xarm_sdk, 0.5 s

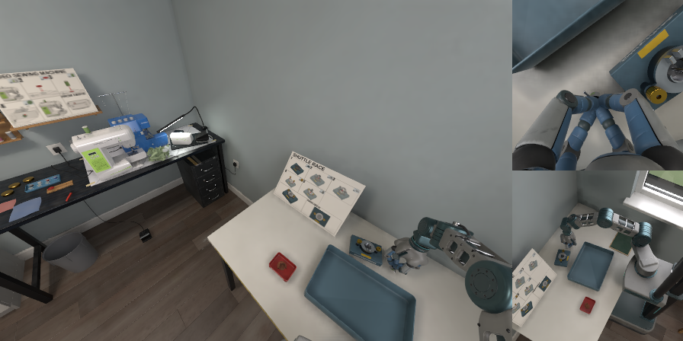R 656 -9 784, 0 0 -100, 96 27 0, 0, tips 0 -9 155, 14 0 157, 0 8 156, -14 0 156. Base. Camera 4 221 1564, 58 53 -62, 67 -74 0
arm.set_servo_cartesian([656.5, -9.4, 784.2, 180.0, -0.3, 105.6])
arm.set_gripper_position(0)
arm.move_thumb(0.0, -8.9, 154.8)
arm.move_index(14.1, 0.0, 156.6)
arm.move_middle(0.0, 8.0, 155.7)
arm.move_ring(-13.5, 0.0, 156.3)
base.move(0.0, 0.0, 0.0)

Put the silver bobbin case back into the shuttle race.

arm.set_servo_cartesian([656.2, -9.3, 805.6, 180.0, -0.3, 105.6])
arm.set_gripper_position(2)
arm.move_thumb(0.0, -2.1, 151.1)
arm.move_index(-3.0, 0.0, 147.2)
arm.move_middle(0.0, -6.3, 146.5)
arm.move_ring(3.2, 0.0, 146.9)
